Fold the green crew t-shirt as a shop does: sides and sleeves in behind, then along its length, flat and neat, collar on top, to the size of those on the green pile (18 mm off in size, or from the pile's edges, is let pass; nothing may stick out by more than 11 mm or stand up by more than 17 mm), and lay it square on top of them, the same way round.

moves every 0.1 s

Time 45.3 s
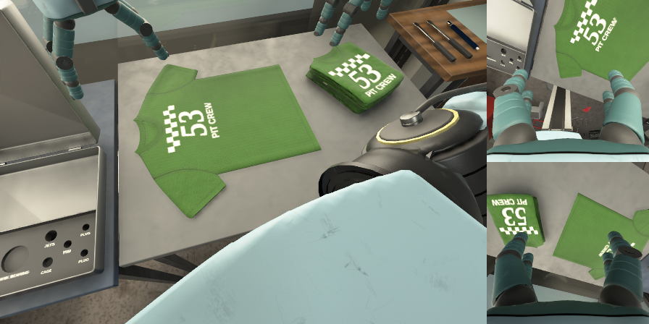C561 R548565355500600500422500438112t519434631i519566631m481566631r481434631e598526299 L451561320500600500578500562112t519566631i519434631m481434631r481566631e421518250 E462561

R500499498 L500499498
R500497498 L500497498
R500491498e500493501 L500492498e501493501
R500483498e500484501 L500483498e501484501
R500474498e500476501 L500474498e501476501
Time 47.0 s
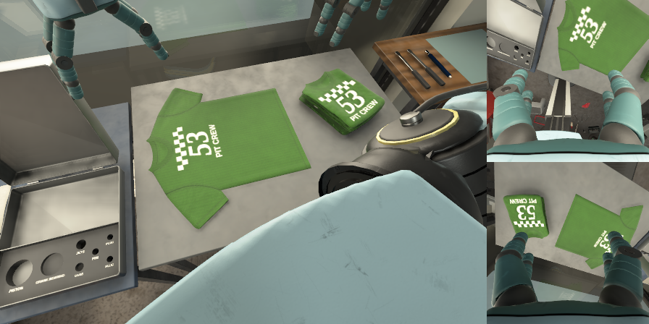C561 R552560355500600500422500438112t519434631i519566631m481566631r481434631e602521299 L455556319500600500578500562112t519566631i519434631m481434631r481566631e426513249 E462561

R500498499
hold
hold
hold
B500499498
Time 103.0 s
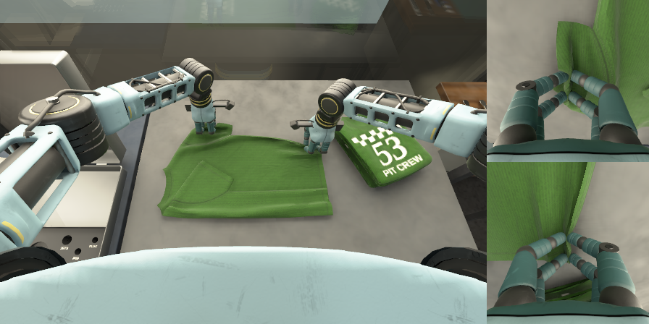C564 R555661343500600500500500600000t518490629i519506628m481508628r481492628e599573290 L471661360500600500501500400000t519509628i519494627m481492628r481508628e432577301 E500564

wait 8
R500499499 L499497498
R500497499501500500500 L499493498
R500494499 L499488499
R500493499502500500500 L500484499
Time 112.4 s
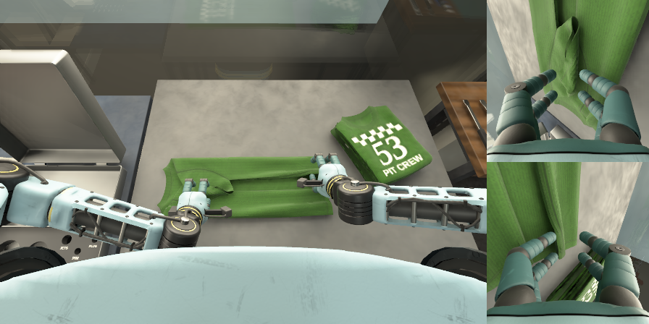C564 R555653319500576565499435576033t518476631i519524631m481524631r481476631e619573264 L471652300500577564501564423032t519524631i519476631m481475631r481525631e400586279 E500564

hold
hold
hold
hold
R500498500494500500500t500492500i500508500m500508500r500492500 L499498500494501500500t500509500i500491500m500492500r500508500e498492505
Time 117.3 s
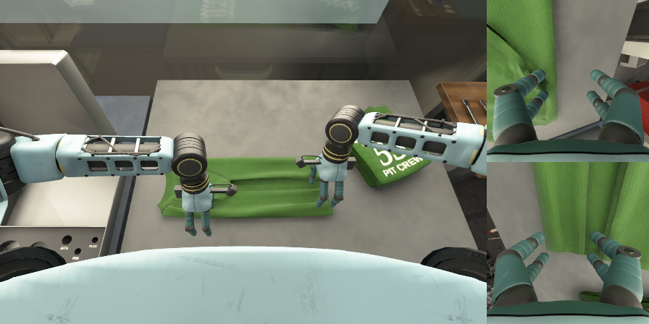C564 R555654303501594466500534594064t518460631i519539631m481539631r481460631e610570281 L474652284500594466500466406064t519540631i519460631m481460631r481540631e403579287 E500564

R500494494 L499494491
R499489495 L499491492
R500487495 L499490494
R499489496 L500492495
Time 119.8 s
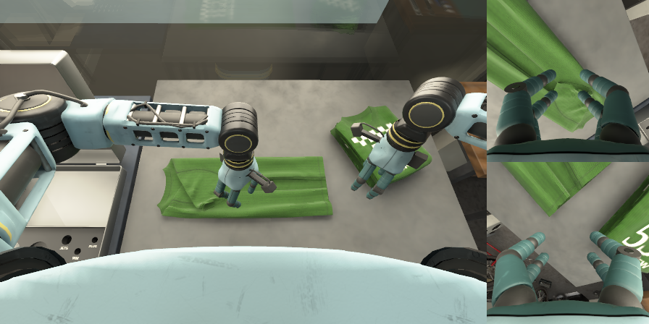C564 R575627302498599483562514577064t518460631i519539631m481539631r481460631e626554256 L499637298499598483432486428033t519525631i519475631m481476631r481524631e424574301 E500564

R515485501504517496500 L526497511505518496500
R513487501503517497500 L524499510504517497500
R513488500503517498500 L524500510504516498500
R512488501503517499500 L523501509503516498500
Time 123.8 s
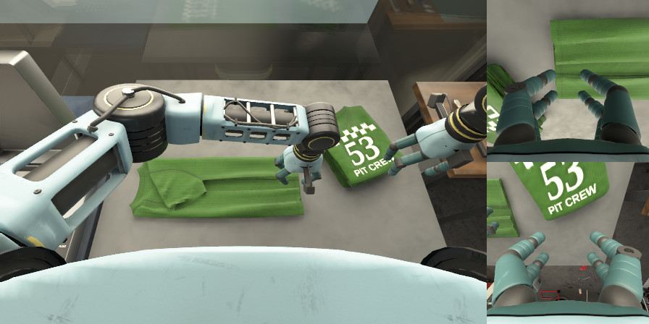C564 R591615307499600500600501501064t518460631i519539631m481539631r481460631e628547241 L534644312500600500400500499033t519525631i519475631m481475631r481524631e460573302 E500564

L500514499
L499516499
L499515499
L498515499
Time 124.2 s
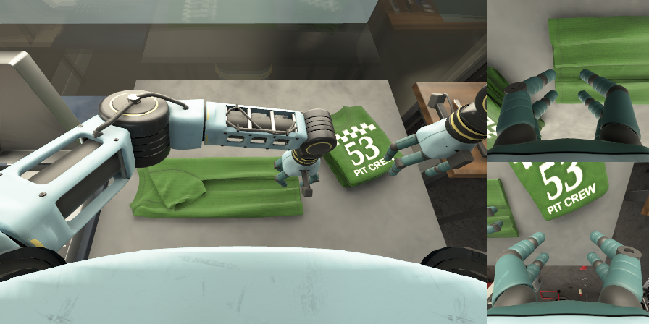C564 R591615307499600500600501501064t518460631i519539631m481539631r481460631e628547241 L534649312500600500400500499033t519525631i519475631m481475631r481524631e460575301 E500564

L498516499
L499516499
L499516499
L499515499
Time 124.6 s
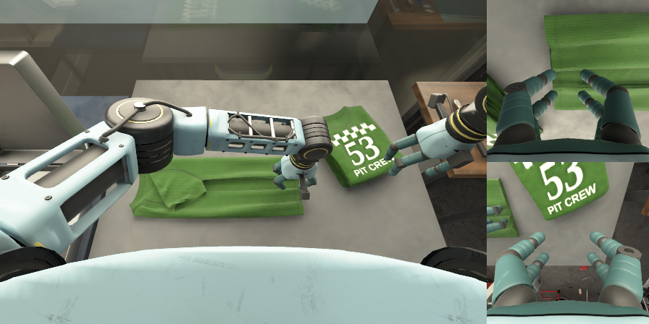C564 R591615307499600500600501501064t518460631i519539631m481539631r481460631e628547241 L534654312500600500400500499033t519525631i519475631m481475631r481524631e461578299 E500564

L498510499
L498505499
hold
hold
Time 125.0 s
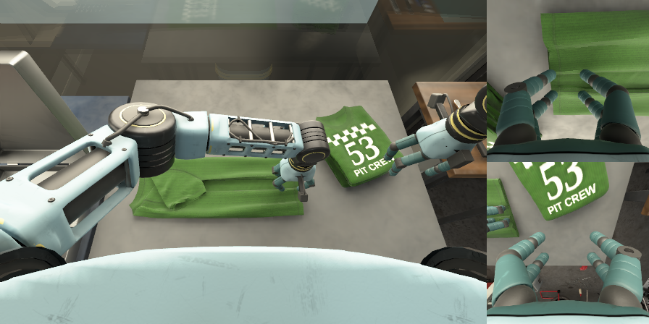C564 R591615307499600500600501501064t518460631i519539631m481539631r481460631e628547241 L534657312500600500400500499033t519525631i519475631m481475631r481524631e462579298 E500564

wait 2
L499500499
L499501499
L499502499
L499502499
L499502499
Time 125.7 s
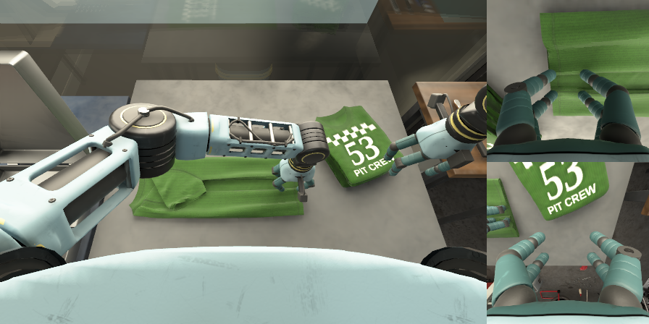C564 R591615307499600500600501501064t518460631i519539631m481539631r481460631e628547241 L534658312500600500400500499033t519525631i519475631m481475631r481524631e462579298 E500564

L499502499
L499503499
hold
L499502499
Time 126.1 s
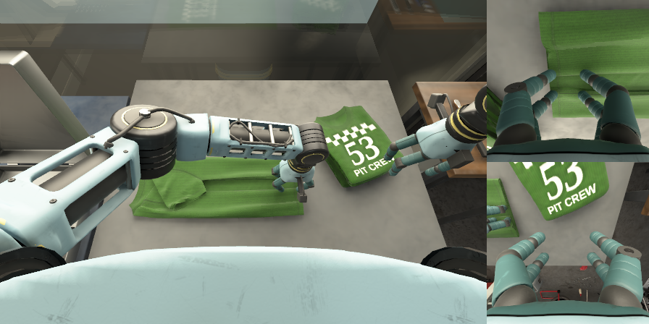C564 R591615307499600500600501501064t518460631i519539631m481539631r481460631e628547241 L534659312500600500400500499033t519525631i519475631m481475631r481524631e462580298 E500564

L499502499
L499503499
L499503499
L499503499
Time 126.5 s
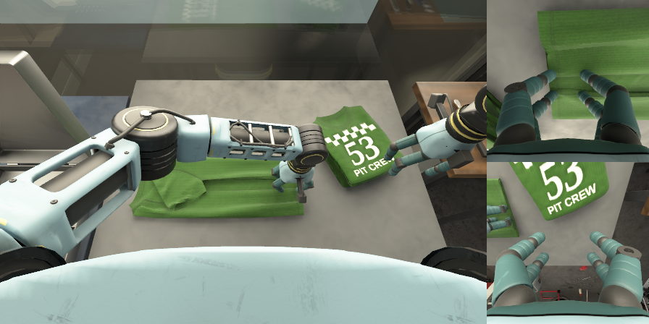C564 R591615307499600500600501501064t518460631i519539631m481539631r481460631e628547241 L534660312500600500400500499033t519525631i519475631m481475631r481524631e462580298 E500564

Lt500498500i500501500m500501500r500499500
L499502499t500496499i500504499m500505499r500496499
L499502499t500492497i500510497m500511497r500490497
L499503499t500490497i500514496m500514496r500486496
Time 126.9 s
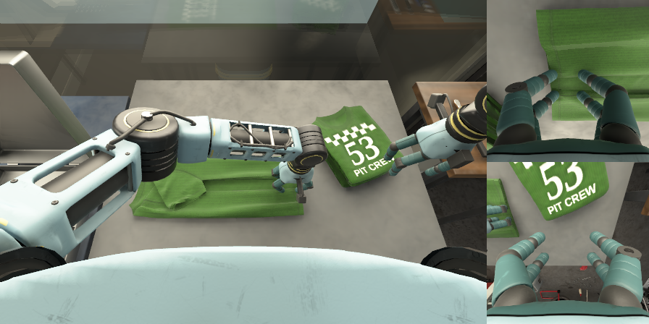C564 R591615307499600500600501501064t518460631i519539631m481539631r481460631e628547241 L534661312500600500400500499026t519521630i519479630m481480630r481521630e462580297 E500564

Lt500495499i500509498m500508498r500491498
Li500503500m500502500r500497500
L500501499t500500501i500499501m500499501r500501501
Lt500501501i500497502m500498502r500503502
hold
L499501499m500498501
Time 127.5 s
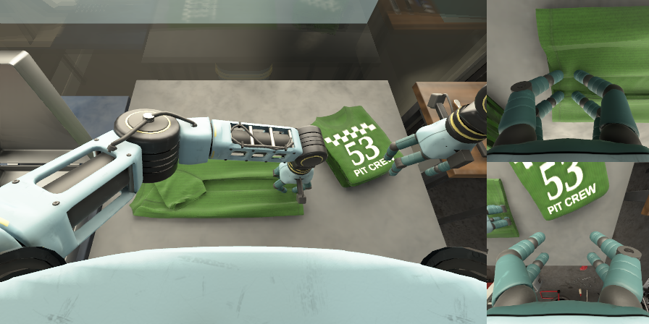C564 R591615307499600500600501501064t518460631i519539631m481539631r481460631e628547241 L534661312500600500400500499015t519516630i519485629m481485630r481515630e463581297 E500564

Li500498501r500502501
Li500497501m500498501
Lt500501501r500502501
Lm500497501r500503501
Lt500503501i500495502m500496501r500504501
Lt500504501i500494502m500494501r500506501
Lt500505501m500494501
Lt500505501i500494501m500494501r500506501
Lt500503501m500496501r500503501
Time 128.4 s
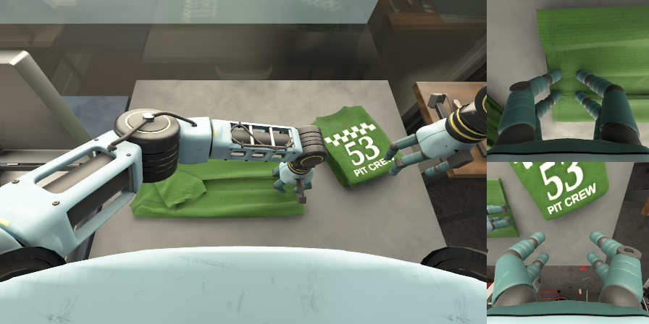C564 R591615307499600500600501501064t518460631i519539631m481539631r481460631e628547241 L534661312500600500400500499020t519519631i519482630m481481631r481519630e463581297 E500564

Li500495502
Lt499501501m500498501
Lt500496499i500504499m500506499r500494499
Lt500488495i500517493m500518493r500482493
Lt500481492i500527487m500528487r500472487
Lt500487495i500520491m500520491r500480491
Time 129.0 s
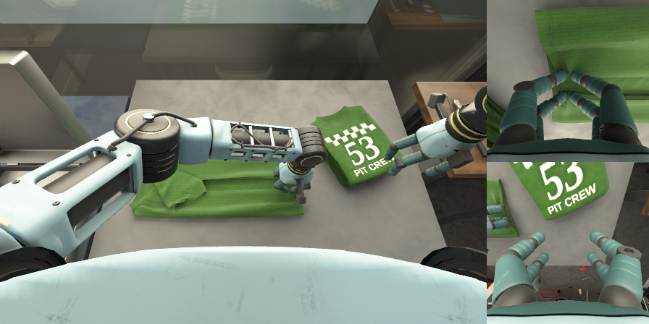C564 R591615307499600500600501501064t518460631i519539631m481539631r481460631e628547241 L534661312500600500400500499000t519509627i519493626m481493627r481508627e463581297 E500564

Lt500491497i500513494
Lt500493498i500510496m500511495r500489495
L499501499t500495499i500508498m500508497r500492497
Lt500498500i500504499m500505499r500495499
Lt500499500i500501500m500502500r500498500
L499502500t500500501i500499501m500500501r500500501
Lt500501501i500498501m500499501r500501501
Li500497502m500498501r500502501
Lt500502501r500502501
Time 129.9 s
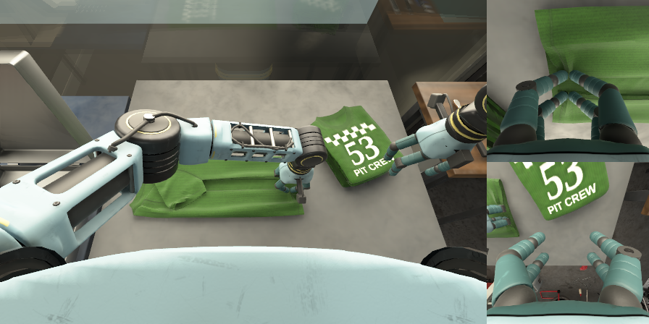C564 R591615307499600500600501501064t518460631i519539631m481539631r481460631e628547241 L534661312500600500400500499001t519510629i519492629m481492629r481509629e463581297 E500564

L499501499t500503502i500495503m500496503r500504503
Lt500500501i500500501m500501500r500499500
L498502499t500494498i500509496m500510496r500490496
Lt500489495i500517492m500517492r500482492
Lt500492496i500512494m500513494r500487494
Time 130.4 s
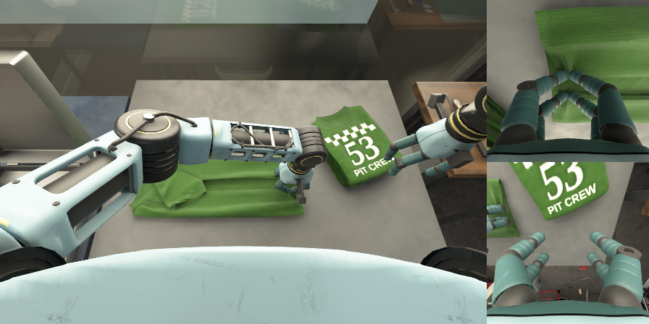C564 R591615307499600500600501501064t518460631i519539631m481539631r481460631e628547241 L534661312500600500400500499000t519509630i519493629m481493629r481508629e463581297 E500564

Lt500487493i500520489m500520489r500480489
L499501499t500485493i500521488m500522487r500478487
Lt500477486i500532476m500533475r500467475
L499502500t500474483i500536471m500537470r500463470
Li500537470m500538469r500462469
Lt500473482i500537469m500538468
hold
Lr500462468
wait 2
L499498499
L499497499t500479487i500531478m500532477r500468477
L499495499500500501500t500493496i500512493m500512493r500487493
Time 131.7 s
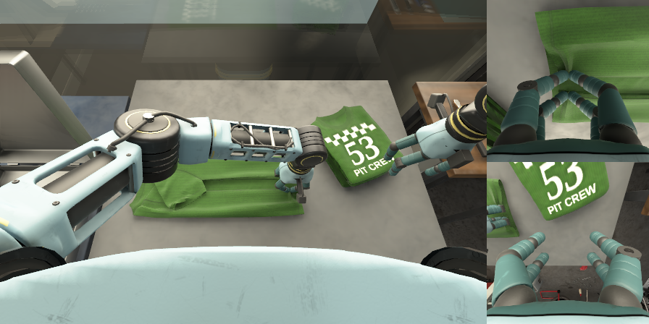C564 R591615307499600500600501501064t518460631i519539631m481539631r481460631e628547241 L534661312500600500400500499000t519509629i519493629m481493629r481508629e463581297 E500564

L500493499t500507501i500493501m500493501r500506501
L500492499500500501500t500514502i500483503m500484502r500515502
L500492499500500501500t500512502i500485503m500486502r500514502
Lt500510501i500487502m500487501r500513501
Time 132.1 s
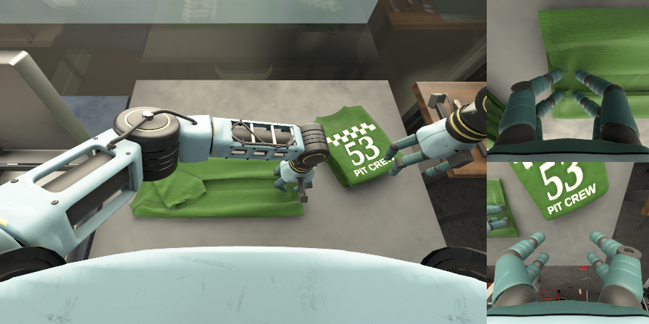C564 R591615307499600500600501501064t518460631i519539631m481539631r481460631e628547241 L534659312499600500400499499022t519520631i519482631m481482631r481518631e463580297 E500564

L500497499500500501500
L500499499500500501500i500496500
Lt500502500i500497500m500497500r500503500
L499499499500500501500
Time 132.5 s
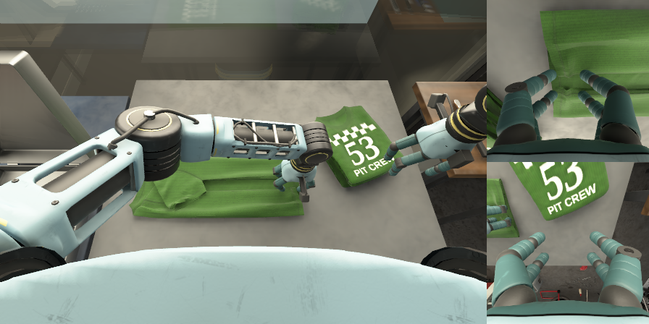C564 R591615307499600500600501501064t518460631i519539631m481539631r481460631e628547241 L534658312498600500400498499033t519525631i519475631m481475631r481525631e464580297 E500564

L499499499t500502500i500497500m500498500r500502500
L499499499500500501500i500498500
hold
L499501499
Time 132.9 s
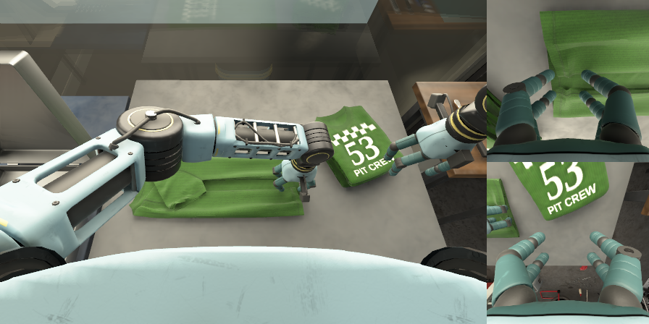C564 R591615307499600500600501501064t518460631i519539631m481539631r481460631e628547241 L534658312497600500400497499038t519527631i519473631m481473631r481527631e464579297 E500564

L499502499
L499504499
L500505499
hold
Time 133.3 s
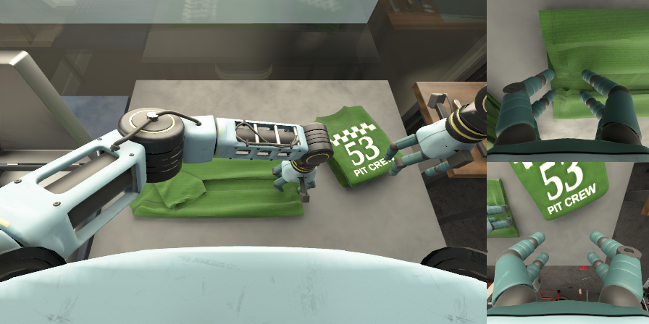C564 R591615307499600500600501501064t518460631i519539631m481539631r481460631e628547241 L534659312497600500400497499038t519527631i519473631m481473631r481527631e465580297 E500564

hold
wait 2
L498500499
L498501499
L499502499
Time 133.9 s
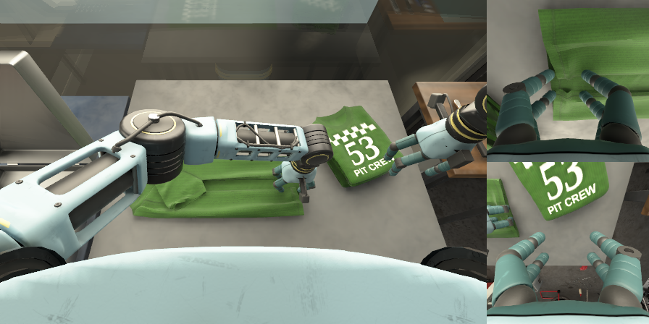C564 R591615307499600500600501501064t518460631i519539631m481539631r481460631e628547241 L534660312497600500400497499038t519527631i519473631m481473631r481527631e465580296 E500564

L499503499
L499503499
L499503499
L499503499
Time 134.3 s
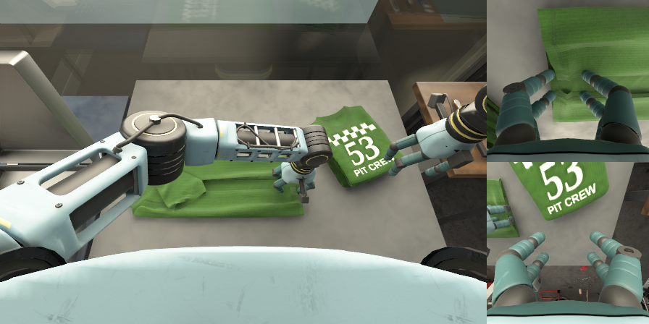C564 R591615307499600500600501501064t518460631i519539631m481539631r481460631e628547241 L534661312497600500400497499037t519527631i519473631m481473631r481527631e465581296 E500564

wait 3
Lr500501500
L498502499
Li500498500m500499501
Li500498501
hold
Lm500499501
Lr500500501
hold
hold
Lm500498500
Lr500501500
Lt500497500i500504500m500505499r500495499
Lt500493498i500511497m500512497r500488497
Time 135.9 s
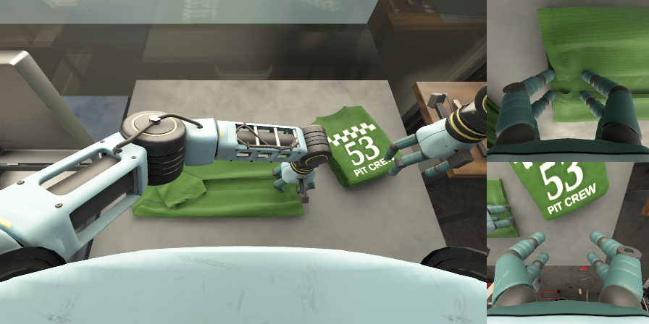C564 R591615307499600500600501501064t518460631i519539631m481539631r481460631e628547241 L535661312497600500400497499037t519527631i519473631m481473631r481526631e465581296 E500564

Lt500489497i500517495m500519495r500482495
Li500514496m500514496
Lt500495499i500508498m500508498r500492498
L499501499t500498501i500501501m500501501r500498501
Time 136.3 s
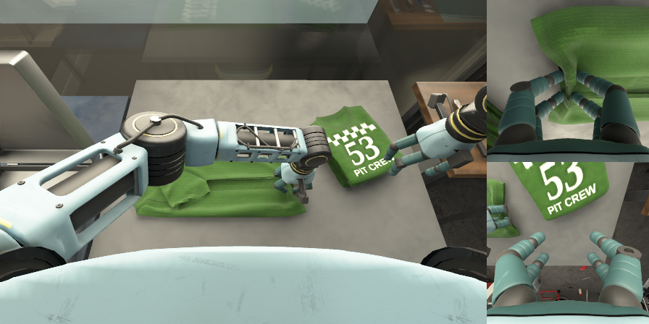C564 R591615307499600500600501501064t518460631i519539631m481539631r481460631e628547241 L534662312497600500400497499012t519517628i519488627m481488627r481512628e466581296 E500564

Lt500500501i500498502m500499501r500501501
L499502499t500501501i500497502m500498501r500502501
Lt500501501i500497502m500498501r500502501
Li500497502m500497502r500503502
Lt500501501i500496502
hold
Lm500498501r500503502
Lt500503501i500494502m500496501r500505502
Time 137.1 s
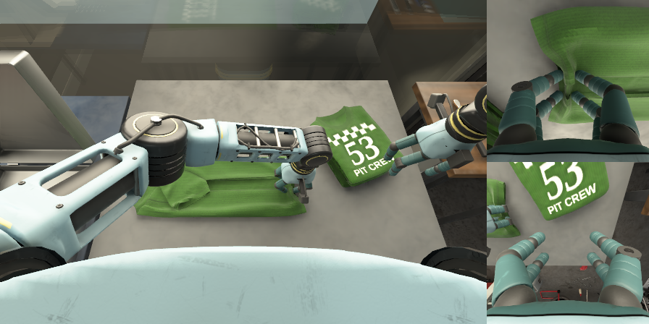C564 R591615307499600500600501501064t518460631i519539631m481539631r481460631e628547241 L535662312497600500400497499015t519517630i519486629m481485630r481513630e466581296 E500564

Lt500504501i500492502m500494501r500508502
Lt500505501m500494501
L498502500t500505501i500494501m500494501r500509502
Lt500505501r500509501
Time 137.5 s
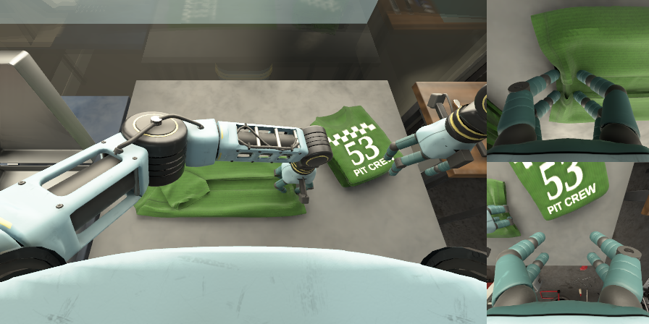C564 R591615307499600500600501501064t518460631i519539631m481539631r481460631e628547241 L535661312497600500400497499024t519520630i519480631m481480631r481518630e466581296 E500564

Lt500502501i500497500m500497500r500507501
Li500500501m500501500r500502501
Lt500495499i500508498m500509498r500492499
Lt500490497i500516495m500517495r500483495
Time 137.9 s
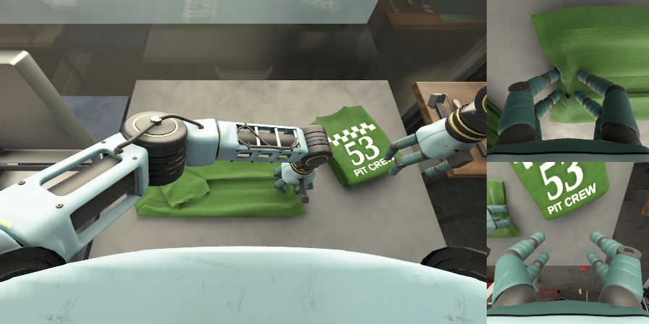C564 R591615307499600500600501501064t518460631i519539631m481539631r481460631e628547241 L534661312497600500400497499020t519519630i519483630m481483630r481517630e466581296 E500564

Lt500487495i500520492m500520492r500480492
Lt500492498i500512496m500511496r500488496
Lt500497500i500503500m500505499r500494499
Lt500499501i500500501m500502500r500497500
L499502499t500500501i500499501m500501500r500499500
Lt500501501i500498501m500500501r500500501
L499503499
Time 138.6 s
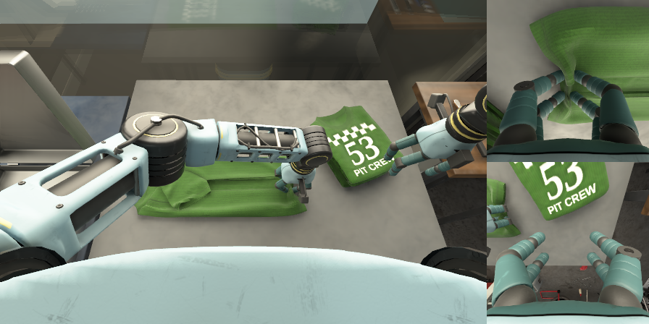C564 R591615307499600500600501501064t518460631i519539631m481539631r481460631e628547241 L534662312497600500400497499009t518514630i519489629m481488630r481511629e466581296 E500564

Lt500502501i500497501m500498501r500502501
Lt500501501i500500501m500501500r500500501
L499502499t500496499i500508498m500508497r500493498
Lt500492497i500514494m500514494r500487495
Lt500492497
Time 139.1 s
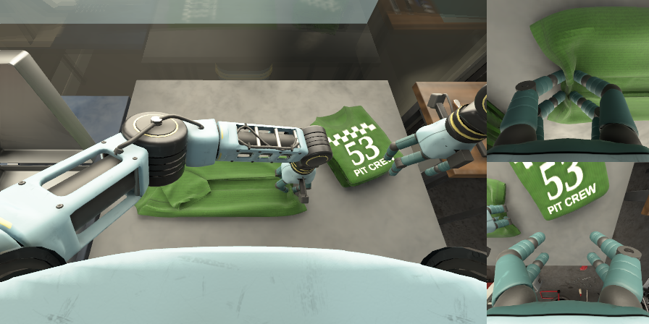C564 R591615307499600500600501501064t518460631i519539631m481539631r481460631e628547241 L534662312497600500400497499005t518513629i519492629m481490629r481510629e466581296 E500564

Lt500488495i500517491m500519490r500481491
Lt500486494i500519490m500522489r500479489
Lt500479489i500529481m500532479r500469480
Lt500475486i500534475m500536473r500465474
L499503499t500474484i500536472m500538470r500462470
Lt500473484i500536471m500538469
L499502499
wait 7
L499497499500500500500
L498494499
L498490499
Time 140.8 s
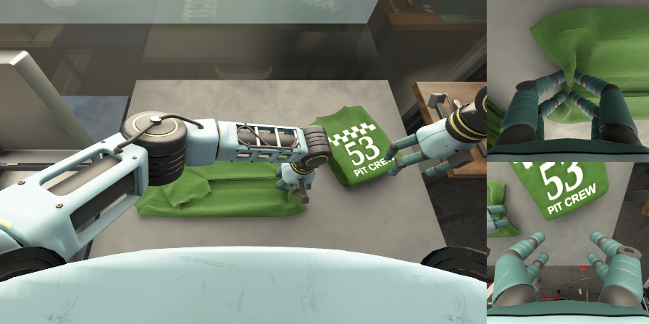C564 R591615307499600500600501501064t518460631i519539631m481539631r481460631e628547241 L534661312496600500400496499003t519511629i519492628m481491629r481509629e466581296 E500564

L497487498
L497484498
L496481498
L494479499500500499500
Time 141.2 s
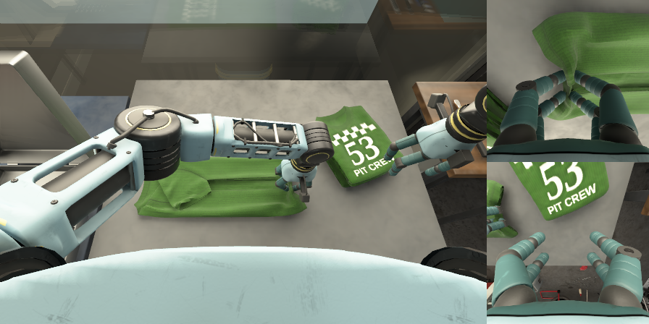C564 R591615307499600500600501501064t518460631i519539631m481539631r481460631e628547241 L534656311497600500400497499003t519511629i519492628m481491629r481509629e463579298 E500564

L493477499
L492476499
L490474499
L490474499500500499500
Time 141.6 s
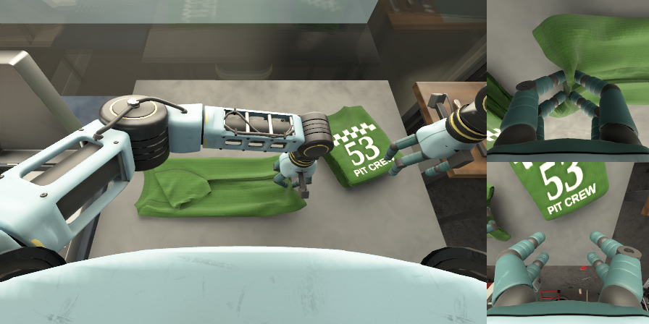C564 R591615307499600500600501501064t518460631i519539631m481539631r481460631e628547241 L532649311498600500400498498003t519511629i519492628m481491629r481509629e459576300 E500564

L489475499
L488475499500500498500
L486475499
L484475499500500498500e479488508
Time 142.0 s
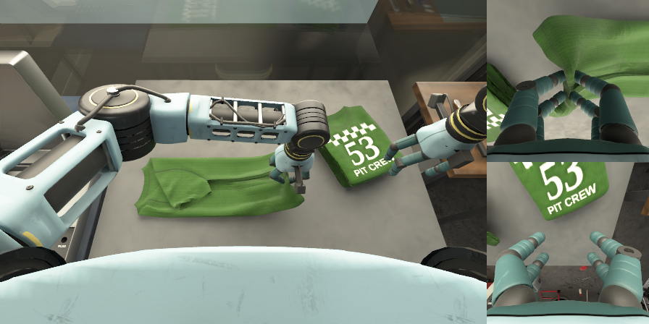C564 R591615307499600500600501501064t518460631i519539631m481539631r481460631e628547241 L528641311499600500400499498003t519511629i519492628m481491629r481509629e453574303 E500564

L482476499500500497500e477488508
L480476499500500497500
L479477499499500497500
L478478499499500497500
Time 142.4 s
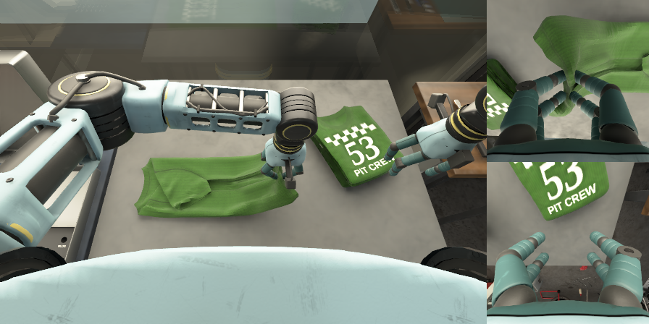C564 R591615307499600500600501501064t518460631i519539631m481539631r481460631e628547241 L522633311503600500400503498003t519511629i519492628m481491629r481509629e445570305 E500564

L477479499500500497500
L476481499500500497500m500539469
L476481499500500496500r500462470
L474482499500500496500
